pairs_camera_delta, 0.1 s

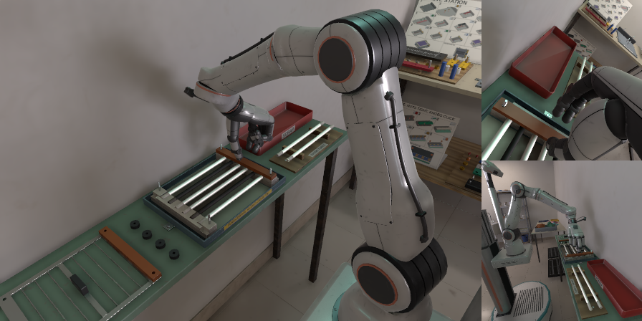R 16 -32 1106, 1 82 58, 66 -44 61, 36, tips 21 37 176, 34 95 178, 9 95 178, -14 57 94, -30 55 84. Base. Camera 1570, -2 -81 -58

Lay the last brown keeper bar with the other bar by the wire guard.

position x=+1 y=+6 z=+4 grip=+1 thumb thumb_x=+0 thumb_y=+0 thumb_z=+0 index index_x=+0 index_y=-1 index_z=+0 ring ring_x=+0 ring_y=+0 ring_z=+0 little little_x=+0 little_y=+0 little_z=+0 | base forward=+0 left=+0 turn_left=+0.0
